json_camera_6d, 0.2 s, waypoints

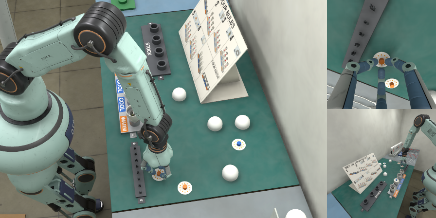R -15 207 1412, 2 62 78, 99 -14 9, 20, tips 0 -18 147, 15 9 147, -16 9 146. Base. Camera 1265, -2 -62 -78
{"arm": {"position": [-0.015, 0.207, 1.412], "rotation": [-0.159, -0.771, 0.617, 0.987, -0.136, 0.085], "gripper": 0.020, "thumb": [0.000, -0.018, 0.147], "index": [0.015, 0.009, 0.147], "middle": [-0.016, 0.009, 0.146]}, "base": [0.000, 0.000, 0.000]}

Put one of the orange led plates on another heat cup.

{"arm": {"position": [-0.016, 0.214, 1.420], "rotation": [-0.159, -0.770, 0.618, 0.987, -0.136, 0.084], "gripper": 0.020, "thumb": [0.000, -0.017, 0.147], "index": [0.015, 0.009, 0.147], "middle": [-0.016, 0.009, 0.146]}, "base": [0.000, 0.000, 0.000]}
